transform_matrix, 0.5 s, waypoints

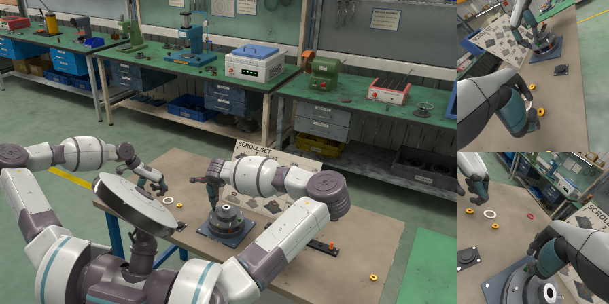R 717 -15 108, 0 0 -100, 95 31 0, 17, tips 22 39 153, 33 76 155, 9 77 155. L 723 276 67, -1 0 -100, -35 94 0, 10, tips 24 -37 133, 26 -80 136, 9 -54 93. Base. Camera -525 -457 1104, 83 25 -50, 29 -96 0
right matrix: -0.311 0.950 -0.004 0.717 0.950 0.311 0.002 -0.015 0.003 -0.003 -1.000 0.108; gripper: 0.017; thumb: 0.022 0.039 0.153; index: 0.033 0.076 0.155; middle: 0.009 0.077 0.155
left matrix: -0.937 -0.350 -0.007 0.723 -0.350 0.937 -0.005 0.276 0.008 -0.002 -1.000 0.067; gripper: 0.010; thumb: 0.024 -0.037 0.133; index: 0.026 -0.080 0.136; middle: 0.009 -0.054 0.093
base: 0.000 0.000 0.000

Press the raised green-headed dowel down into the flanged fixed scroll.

right matrix: -0.311 0.950 -0.004 0.719 0.950 0.311 0.001 -0.017 0.003 -0.003 -1.000 0.090; thumb: 0.021 0.038 0.154
left matrix: -0.937 -0.350 -0.007 0.723 -0.350 0.937 -0.004 0.276 0.008 -0.002 -1.000 0.067; thumb: 0.024 -0.036 0.133; index: 0.026 -0.081 0.136
